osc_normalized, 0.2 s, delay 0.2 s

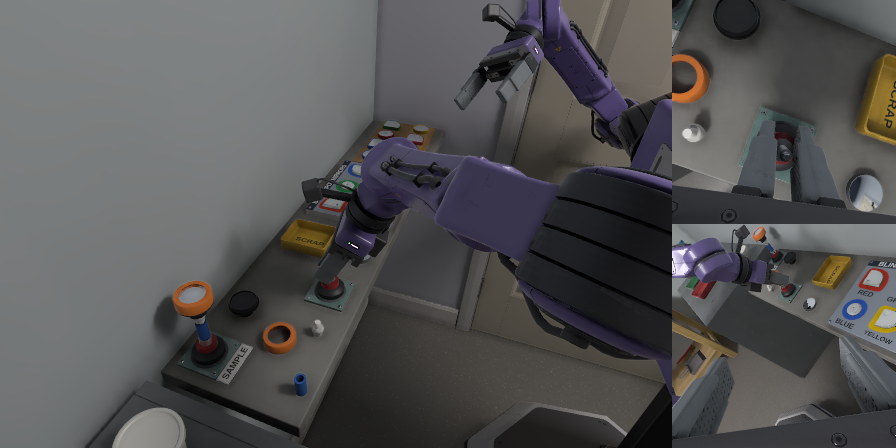R 354 -287 235, 47 73 -49, 61 -67 -43, 94. L 572 28 53, 47 1 -88, 2 -100 0, 18. Base. Camera 436 521 518, 19 -78 -59, -97 -23 -1

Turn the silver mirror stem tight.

[0.000, 0.000, 0.000, 0.000, 0.000, 0.000, -1.00, -0.001, 0.000, -0.003, 0.003, 0.043, 0.000, 0.38, 0.000, 0.000, 0.000]
